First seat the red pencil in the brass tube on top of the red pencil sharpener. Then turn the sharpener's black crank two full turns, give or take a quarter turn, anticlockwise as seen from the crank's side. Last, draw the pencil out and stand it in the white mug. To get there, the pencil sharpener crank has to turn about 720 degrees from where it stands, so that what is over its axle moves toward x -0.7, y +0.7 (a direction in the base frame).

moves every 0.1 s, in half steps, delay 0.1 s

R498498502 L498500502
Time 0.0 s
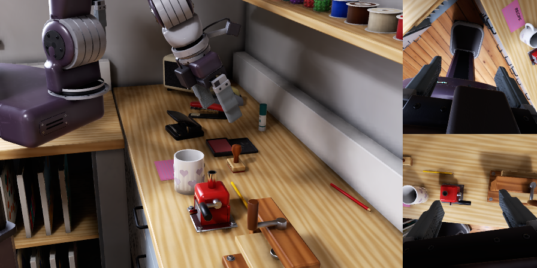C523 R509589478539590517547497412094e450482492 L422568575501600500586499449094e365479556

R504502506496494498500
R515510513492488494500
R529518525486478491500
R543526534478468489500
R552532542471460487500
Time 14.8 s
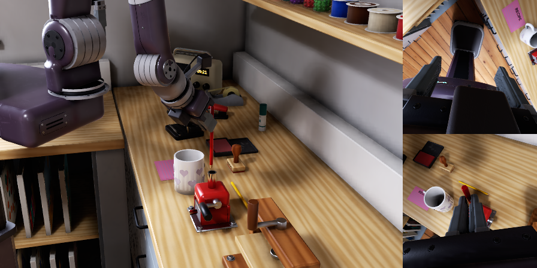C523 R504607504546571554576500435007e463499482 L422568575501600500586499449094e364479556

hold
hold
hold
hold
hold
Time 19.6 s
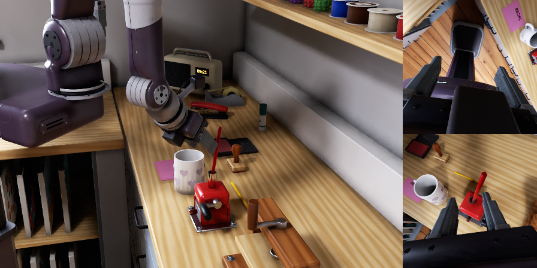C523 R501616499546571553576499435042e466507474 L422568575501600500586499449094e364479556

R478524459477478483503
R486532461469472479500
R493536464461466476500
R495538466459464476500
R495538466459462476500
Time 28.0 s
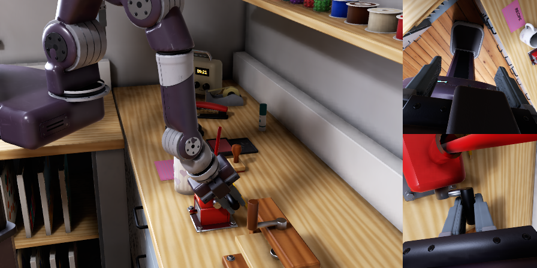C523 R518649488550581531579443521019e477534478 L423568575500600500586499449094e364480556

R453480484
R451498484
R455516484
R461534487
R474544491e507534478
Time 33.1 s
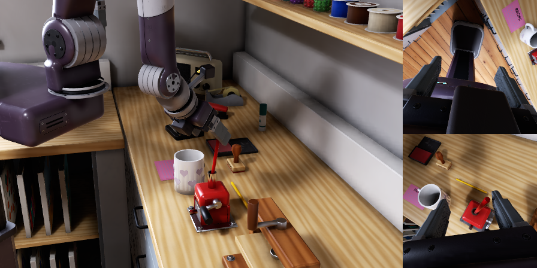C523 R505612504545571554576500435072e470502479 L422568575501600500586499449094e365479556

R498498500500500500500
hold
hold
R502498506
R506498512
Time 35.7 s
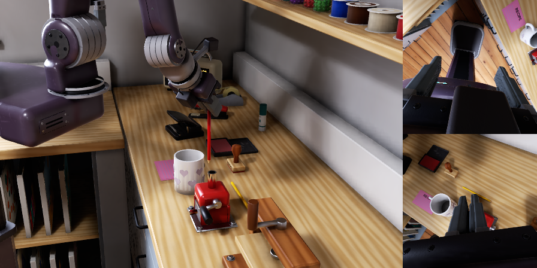C523 R506600513542573554579499439007e462491490 L422568575501600500586499449094e365479556

R462508592492470504500
R460512596492468504500
R460512594494466504500
R461510590496468504500
R463510582496470504500
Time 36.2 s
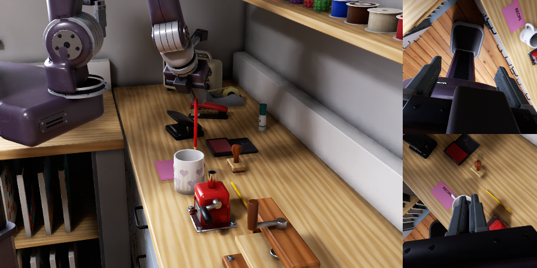C523 R497601536524579557593498464007e461490504 L422568575501600500586499449094e365479556

R470508563498476502500
R480506545500484502500
R487502523502492502500
hold
hold
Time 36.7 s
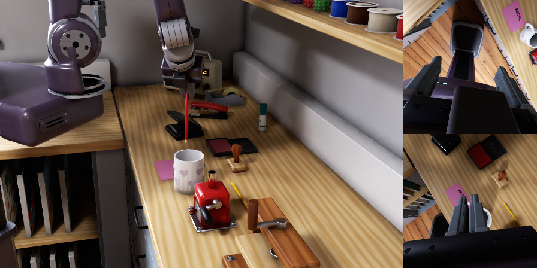C523 R491604551511581558598500481007e463491512 L422568575501600500586499449094e365479556

hold
hold
hold
R500514502496498500500
R500532502494498500500
R500552502492500500500
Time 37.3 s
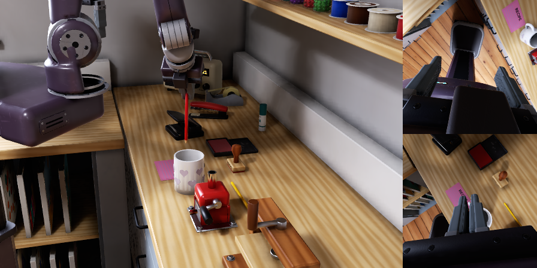C523 R491605551510581558598500482007e464492512 L422568575501600500586499449094e365479556

R500566502490500500500
R500572504488500500500
R498572506488502500500
R498568508486502501500
R498562508486500501500e525546535
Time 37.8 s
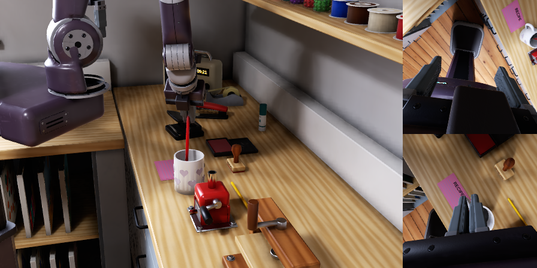C523 R491623553509586550598500482007e473505519 L423568575501600500586499449094e365479556

R498550506488500500500
R498538502492500500500
R498524496
R498510494
R496504496
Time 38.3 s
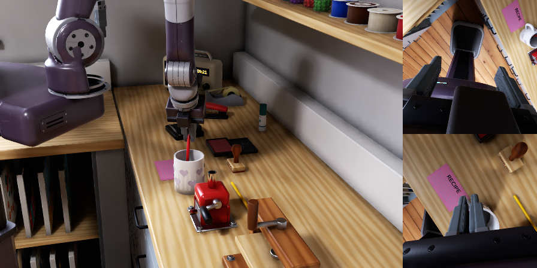C523 R492636554508590542598500482007e478515525 L423568575501600500586499449094e365479556

hold
R498498500
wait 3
R498498498
hold
R496498498
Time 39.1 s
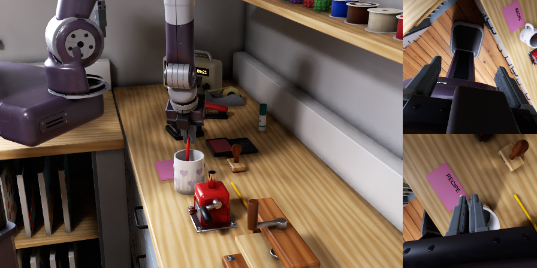C523 R491636553508590543598500482007e478515525 L423568575501600500586499449094e365479556

hold
hold
hold
R498498500500500500527
hold
hold
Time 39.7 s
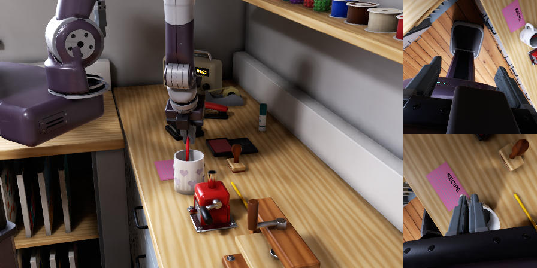C523 R491636553508590543598500482011e478515525 L423568575501600500586499449094e365479556

hold
R498490496500500500505
R498478492
R496460488500500500505
R493444484
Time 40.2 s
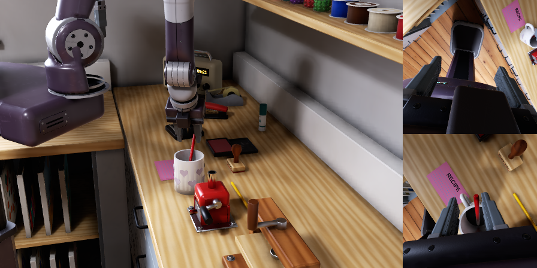C523 R491634552508590543598500482039e478513524 L423568575501600499586499449094e365479556

R493432482500500500504
R493424478
R493422478
R493428480
R495440484
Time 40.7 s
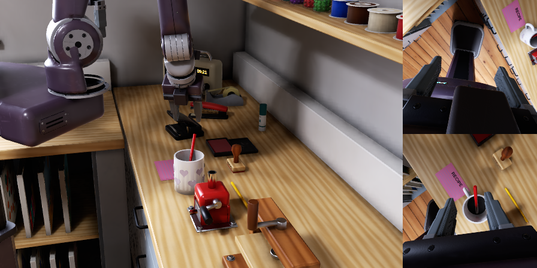C523 R490616547508590543598499482048e469496517 L422568575500600499586499449094e365479556

R496454488
R496472492
R498488496
hold
hold
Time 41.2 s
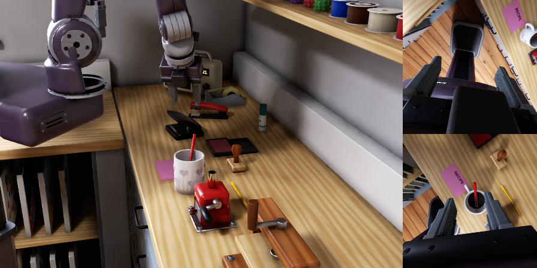C523 R490606544508590542598500482048e463488513 L422568575501600500586499449094e365479556

hold
hold
hold
hold
hold
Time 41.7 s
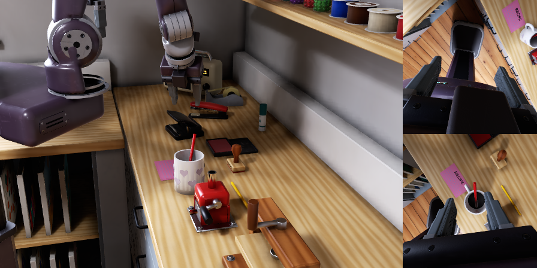C523 R490606544508590542598500482048e463488513 L422568575501600500586499449094e365479556

hold
hold
hold
hold
hold
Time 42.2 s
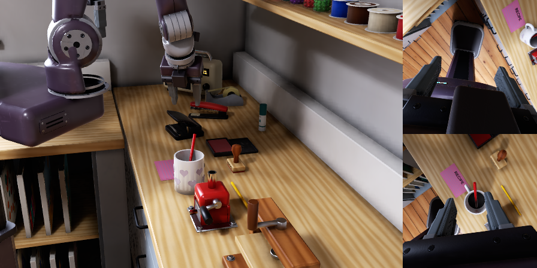C523 R490606544508590542598500482048e463488513 L422568575501600500586499449094e365479556

done
